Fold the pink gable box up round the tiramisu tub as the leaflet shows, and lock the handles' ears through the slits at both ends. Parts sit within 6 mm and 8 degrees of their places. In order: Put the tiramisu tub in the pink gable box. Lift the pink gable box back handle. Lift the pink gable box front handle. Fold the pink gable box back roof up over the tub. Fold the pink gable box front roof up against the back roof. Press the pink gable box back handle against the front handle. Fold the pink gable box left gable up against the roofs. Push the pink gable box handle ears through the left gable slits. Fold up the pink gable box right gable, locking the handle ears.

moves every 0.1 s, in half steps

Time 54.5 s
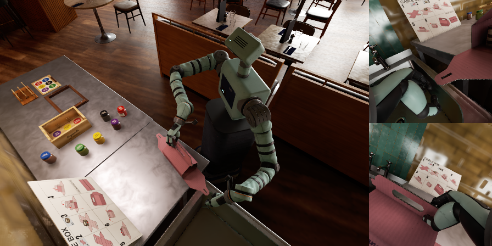C552 R482707372501588453425469442000t514535602i521546604m503547603e485672480 L528742313471588537579500562006t515475590i515449591m505464562e614731352

R506496503 Lt500501500i500499500m500500501
R506492503 L502496502t500500501i499497501m500500501
R504494500
hold
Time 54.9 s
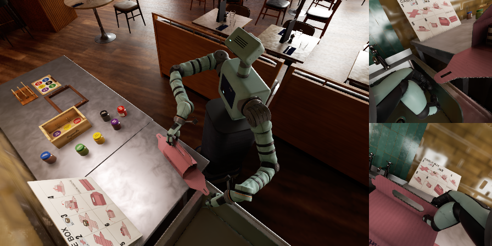C552 R482705373501588453425469442000t514535602i521546604m503546604e485671480 L528742313471588537579500562006t515474591i515448591m505464563e614731352

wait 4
L502496500
hold
L502498500
hold
hold
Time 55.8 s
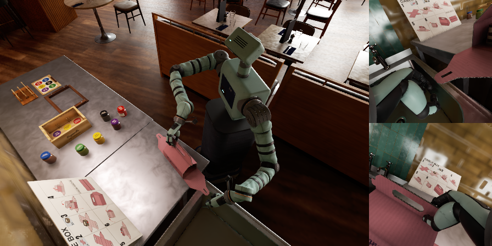C552 R482705372501588453425469442000t514535602i521546604m503546604e485671480 L528742313471588537579500562005t515474591i515448591m505464563e614731352

R500502498509498491500 L493498511
R498502498518498479500 L486498523
R498502496520500476500 L486494523
R498502496518500477500 L488488517500498500500
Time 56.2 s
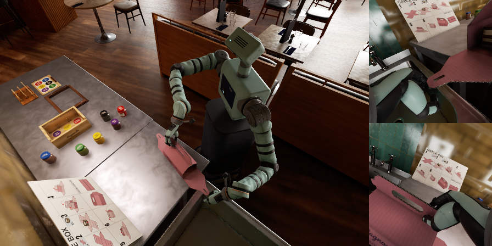C552 R481705372514592464422487439000t514535602i520545604m503546603e486667477 L525742316471589536578500562005t515474591i515448591m505464563e613732352

R500502498511500487500t503524487i496485493 L493478509
L498468504
R504502500500500498500 L499456506502500502500e498484482
L497446508504500502500e496480478
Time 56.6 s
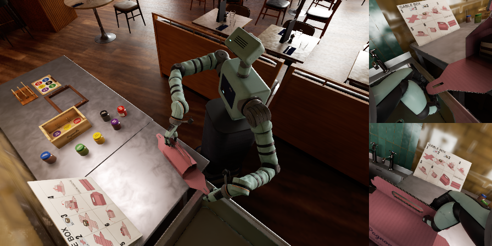C552 R481705372518592466421493439000t513535602i518545604m503546603e487666476 L524734318470588537578500563005t515474591i515448591m505464563e613729349

L491440513506500505500e496476472
L486436521509500509500e494476471
L482438527511500509500e492480477
L477442532511502509500e486482479
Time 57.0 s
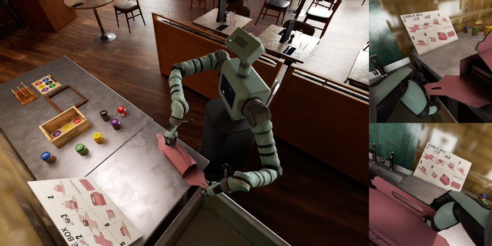C552 R481705372518592466421493439000t513535602i518545604m503546603e487666476 L521721322466584543578500563005t515474591i515448591m505464563e612724344

L473448536513502511500
L470452540513500511500
L470456542509500507500
L468458545506500505500
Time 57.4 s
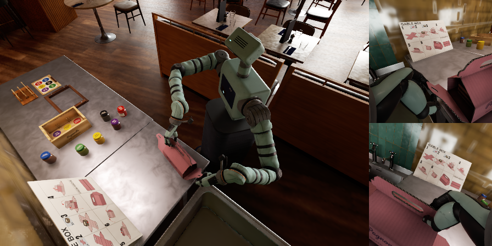C552 R481705372518592466421493439000t513535602i518545604m503546603e487666476 L513711331461578549578500562005t515474591i515448591m505464563e608721339

L464464547t500499500e468488481
L466470547502500502500
L479482530
Rt505525486i498486493m500493497
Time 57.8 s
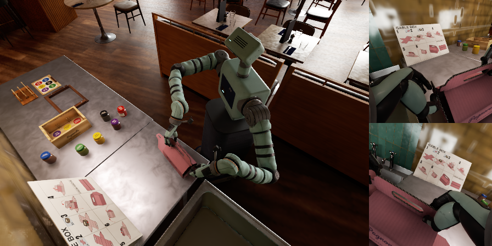C552 R481705372518592466421493439000t513535602i518545604m503546603e487666476 L507706339460577550578500563005t515473591i515448591m505464563e603718335

R504504502
hold
Lt500501500
hold
R502504500505500494500 L502496502
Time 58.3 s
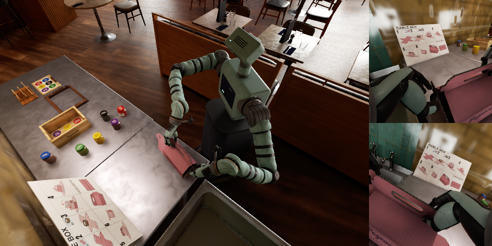C552 R481705372518592466421493439000t514534602i521545604m503546603e487666476 L507706339460577550578500563005t514473591i515448591m505464563e603718336

R502504500511500489500
R500504498513498485500
R500504498514498483500
R502502500509500489500i496488494m501494498
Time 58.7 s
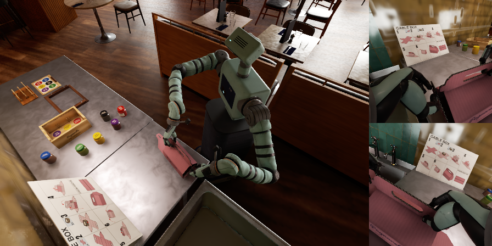C552 R481705372528593474422506438000t514534602i521544604m503546603e489665473 L507706339460577550578500563005t514474591i515448591m505464563e603718335

hold
hold
R504504502i499486493
hold
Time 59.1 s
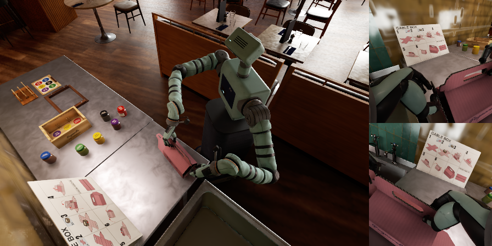C552 R481705372529592475422508438000t513535602i517545604m503547604e489665472 L508706339460577550578500563005t514474591i515448591m505464563e603718335

R502504502502500498500 L497496506
R502504502504500496500i503485492m501493497 L493494511
R502504504504500496500 L493494513
L493496513
